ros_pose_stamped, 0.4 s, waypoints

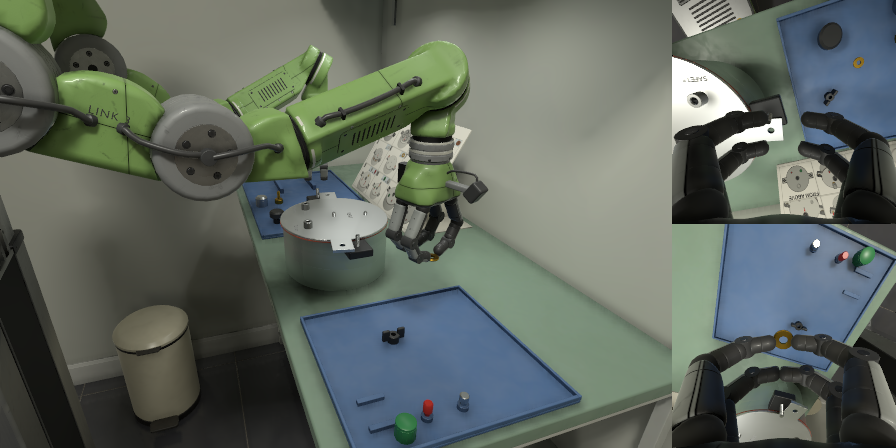R 498 -192 165, 0 0 -100, -97 -23 0, 14, tips 18 -15 131, 18 15 131, -18 2 128, -18 -12 129. L 512 251 158, 1 1 -100, 41 91 1, 32, tips 19 24 131, 18 -24 131, -18 -24 131, -18 24 131. Base. Camera 141 -639 465, 39 83 -41, 90 -43 -1
right_pose: {position: {x: 0.4982, y: -0.1925, z: 0.1647}, orientation: {x: 0.785, y: -0.620, z: 0.002, w: 0.001}}
right_gripper: {position: 0.0141}
right_thumb: {thumb_x: 0.0184, thumb_y: -0.0151, thumb_z: 0.1313}
right_index: {index_x: 0.0184, index_y: 0.0150, index_z: 0.1313}
right_middle: {middle_x: -0.0184, middle_y: 0.0017, middle_z: 0.1282}
right_ring: {ring_x: -0.0184, ring_y: -0.0117, ring_z: 0.1287}
left_pose: {position: {x: 0.5119, y: 0.2512, z: 0.1575}, orientation: {x: 0.209, y: 0.978, z: 0.003, w: 0.003}}
left_gripper: {position: 0.0318}
left_thumb: {thumb_x: 0.0185, thumb_y: 0.0241, thumb_z: 0.1308}
left_index: {index_x: 0.0184, index_y: -0.0236, index_z: 0.1306}
left_middle: {middle_x: -0.0184, middle_y: -0.0239, middle_z: 0.1305}
left_ring: {ring_x: -0.0184, ring_y: 0.0239, ring_z: 0.1306}
base: {forward: 0.0000, left: 0.0000, turn_left: 0.000}

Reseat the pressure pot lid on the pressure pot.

right_pose: {position: {x: 0.4983, y: -0.1932, z: 0.1646}, orientation: {x: 0.785, y: -0.620, z: 0.002, w: 0.001}}
right_gripper: {position: 0.0003}
right_thumb: {thumb_x: 0.0184, thumb_y: -0.0101, thumb_z: 0.1279}
right_index: {index_x: 0.0184, index_y: 0.0070, index_z: 0.1269}
right_middle: {middle_x: -0.0184, middle_y: 0.0000, middle_z: 0.1275}
right_ring: {ring_x: -0.0184, ring_y: -0.0099, ring_z: 0.1280}
left_pose: {position: {x: 0.4983, y: 0.0877, z: 0.1498}, orientation: {x: 0.164, y: 0.986, z: -0.004, w: 0.000}}
left_gripper: {position: 0.0317}
left_index: {index_x: 0.0184, index_y: -0.0235, index_z: 0.1311}
left_middle: {middle_x: -0.0184, middle_y: -0.0238, middle_z: 0.1313}
left_ring: {ring_x: -0.0184, ring_y: 0.0238, ring_z: 0.1311}
